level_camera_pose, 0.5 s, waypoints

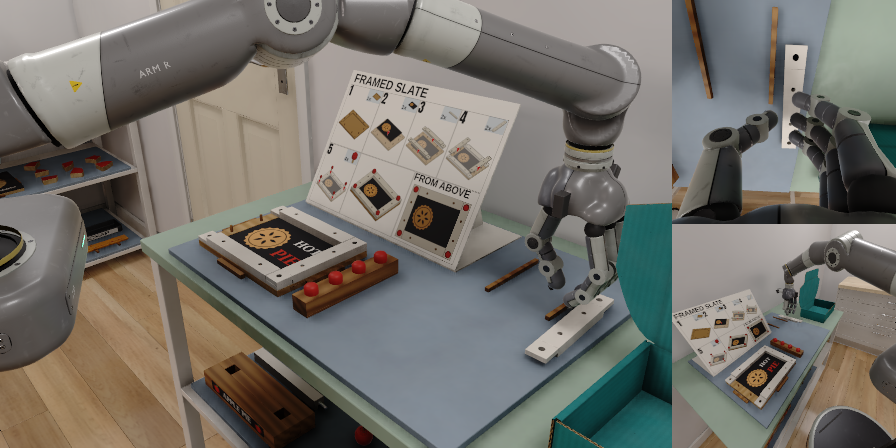R 315 473 771, 0 100 -1, 68 0 -73, 16, tips 0 -20 176, 30 19 178, 0 19 178, -30 19 178. Base. Camera 563, -2 43 90, 100 4 0
R579618443500600499568500427016t500500500i500500500m500500500r500500500 B500500500

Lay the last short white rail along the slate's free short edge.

R584624441500600500569499427016t500500501i500501500m500501500r500501500
